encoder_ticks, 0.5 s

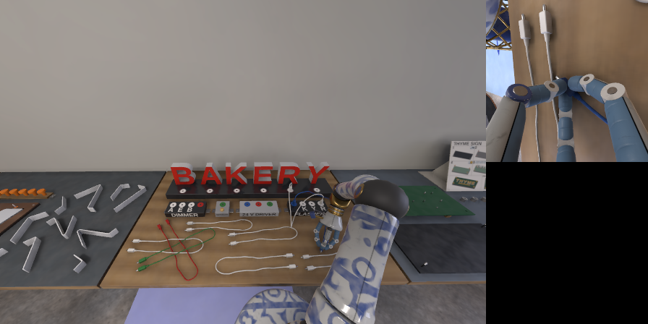R joints 40 50 11 87 -7 80 8, 384 -202 17, -49 32 -81, 67 -46 -59, 7, tips 0 -9 144, 11 4 146, -12 5 145. Torso joints 522. Base. Camera 28 149 715, 82 -2 -58, -2 -100 0
2503,2612,2177,3037,1974,2961,2136,7,0,-9,144,11,4,146,-12,5,145,522,0,0,2048

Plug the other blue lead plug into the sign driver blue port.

2503,2586,2179,3039,1978,2984,2135,0,0,-8,144,1,3,141,-2,4,141,522,0,0,2048
